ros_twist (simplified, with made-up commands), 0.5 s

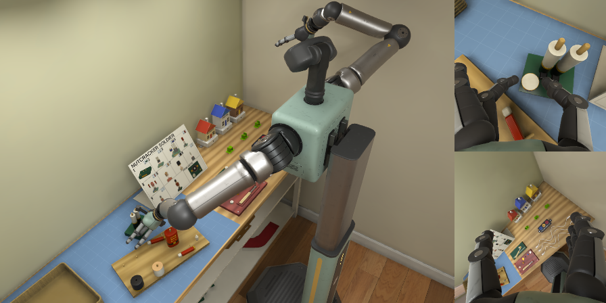R 402 -481 629, 63 -12 -77, -58 -73 -36, 126, tips 0 -75 145, 23 74 147, 0 74 147, -23 74 147. L 611 454 69, 63 31 -71, 42 -91 -2, 39, tips 0 29 145, 23 -100 131, 0 -28 146, -23 -97 133. Base. Camera -372 1019 1366, 48 -60 -64, -80 -60 -4

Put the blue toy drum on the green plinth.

right_twist: {linear: {x: 0.000, y: 0.000, z: 0.000}, angular: {x: 0.00, y: 0.00, z: 0.00}}
right_gripper: {position: 0.126}
right_thumb: {thumb_x: 0.000, thumb_y: 0.000, thumb_z: 0.000}
right_index: {index_x: 0.000, index_y: 0.000, index_z: 0.000}
right_middle: {middle_x: 0.000, middle_y: 0.000, middle_z: 0.000}
right_ring: {ring_x: 0.000, ring_y: 0.000, ring_z: 0.000}
left_twist: {linear: {x: 0.001, y: -0.002, z: 0.018}, angular: {x: 0.00, y: 0.00, z: 0.00}}
left_gripper: {position: 0.037}
left_thumb: {thumb_x: 0.000, thumb_y: -0.002, thumb_z: 0.000}
left_index: {index_x: 0.000, index_y: 0.000, index_z: -0.002}
left_middle: {middle_x: 0.000, middle_y: 0.000, middle_z: 0.000}
left_ring: {ring_x: 0.000, ring_y: -0.004, ring_z: -0.002}
cmd_vel: {linear: {x: 0.000, y: 0.000}, angular: {z: 0.000}}
